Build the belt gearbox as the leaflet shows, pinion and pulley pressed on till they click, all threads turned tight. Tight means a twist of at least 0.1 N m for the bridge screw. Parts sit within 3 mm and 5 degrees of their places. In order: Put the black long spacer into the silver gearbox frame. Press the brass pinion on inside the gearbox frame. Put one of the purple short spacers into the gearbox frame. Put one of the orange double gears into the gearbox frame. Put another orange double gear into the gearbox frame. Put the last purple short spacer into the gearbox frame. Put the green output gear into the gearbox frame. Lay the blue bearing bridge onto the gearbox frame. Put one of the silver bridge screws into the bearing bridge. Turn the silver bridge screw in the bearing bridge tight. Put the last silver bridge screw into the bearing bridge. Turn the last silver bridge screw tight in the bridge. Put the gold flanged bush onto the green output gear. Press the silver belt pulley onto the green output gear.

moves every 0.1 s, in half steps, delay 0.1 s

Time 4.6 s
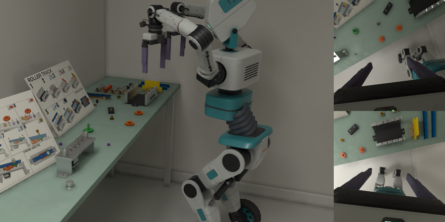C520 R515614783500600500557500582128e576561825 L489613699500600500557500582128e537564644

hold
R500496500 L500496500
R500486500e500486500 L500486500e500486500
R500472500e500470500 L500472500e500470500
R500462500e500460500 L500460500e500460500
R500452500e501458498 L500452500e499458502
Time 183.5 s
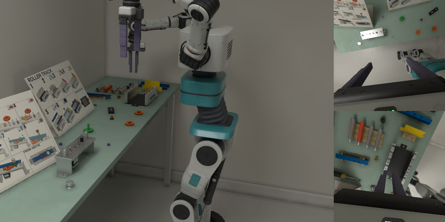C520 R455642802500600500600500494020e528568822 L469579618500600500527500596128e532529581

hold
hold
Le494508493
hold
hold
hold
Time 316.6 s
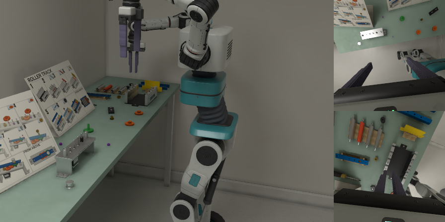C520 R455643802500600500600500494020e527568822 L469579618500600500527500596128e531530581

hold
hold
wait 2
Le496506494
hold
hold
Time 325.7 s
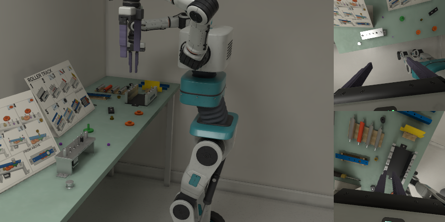C520 R455642802500600500600500494020e528568822 L468579618500600500527500596128e531530581

hold
hold
Le494506493
hold
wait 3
Le495506496
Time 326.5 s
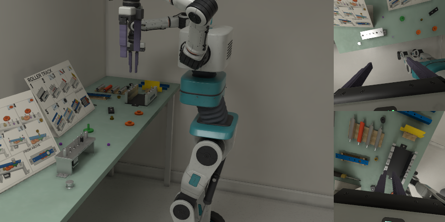C520 R455642802500600500600500494020e527568822 L469579618500600500527500596128e530531580

hold
Le494506493
hold
hold
hold
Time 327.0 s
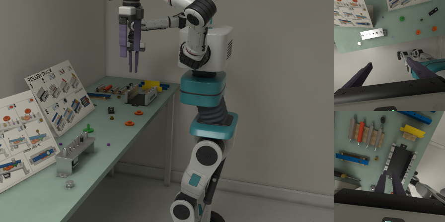C520 R455642802500600500600500494020e527568822 L468578618500600500527500596128e529532579

hold
hold
Le495506496
hold
hold
hold
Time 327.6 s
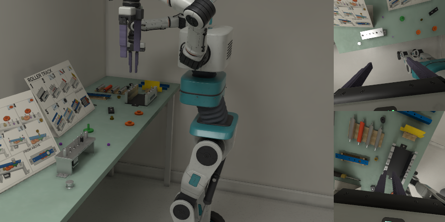C520 R455642802500600500600500494020e527568822 L469579618500600500527500596128e529533578

hold
Le495504496
hold
hold
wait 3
Le516482515
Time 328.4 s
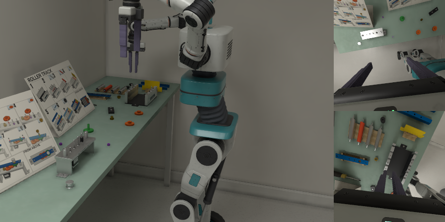C520 R455642802500600500600500494020e527568822 L469579618500600500527500596128e528534577

Le526470527
Le522476521
hold
hold
hold
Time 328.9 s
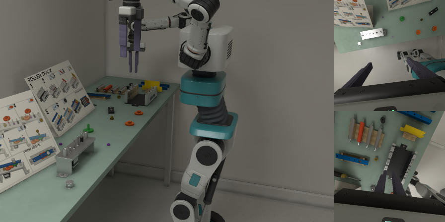C520 R455642802500600500600500494020e527568822 L469578618500600500527500596128e532529582

hold
Le495506496
hold
hold
hold
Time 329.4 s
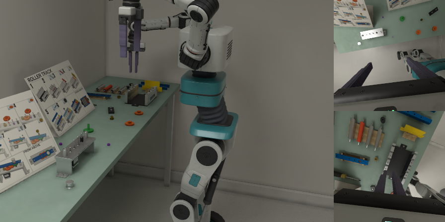C520 R455642802500600500600500494020e528568822 L468579617500600500527500596128e532530581

hold
Le494506493
hold
Le492508493
hold
hold
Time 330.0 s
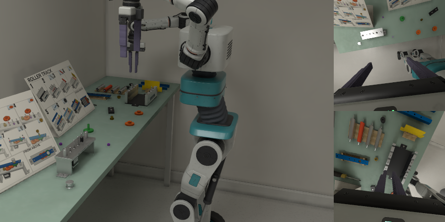C520 R455642802500600500600500494020e527568822 L469579618500600500527500596128e530531580

hold
hold
Le495506496
hold
hold
hold
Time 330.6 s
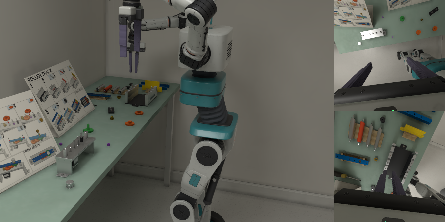C520 R455642802500600500600500494020e527568822 L468579618500600500527500596128e529532579

hold
Le493506495
hold
hold
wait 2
Le495506496
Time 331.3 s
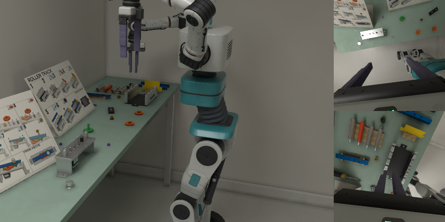C520 R455642802500600500600500494020e527568822 L469579618500600500527500596128e529533578

hold
hold
hold
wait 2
Le514484514
Le525470525
